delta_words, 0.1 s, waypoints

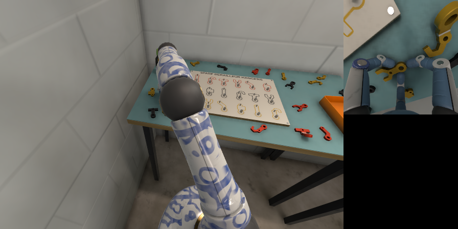R -18 530 568, 0 100 0, -97 0 -26, 29, tips 0 -22 132, 19 11 132, -19 11 132. Base. Camera 1510, 0 74 67, 100 0 0

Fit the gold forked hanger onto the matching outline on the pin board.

R down 4 tipaway 0 close 14t500507500i493496500m507495500
